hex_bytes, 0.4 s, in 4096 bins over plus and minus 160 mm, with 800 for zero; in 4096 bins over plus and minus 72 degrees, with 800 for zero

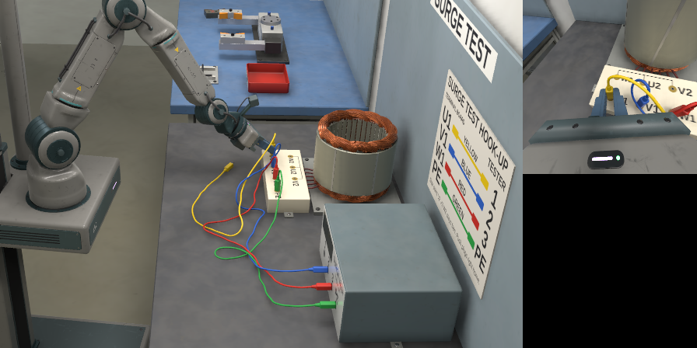R 71 1040 1865, 72 62 31, 40 0 -92, 12. Base. Camera 1115, 2 52 86, 100 -5 0

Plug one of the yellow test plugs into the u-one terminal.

7A1800848800800800FFF800800800
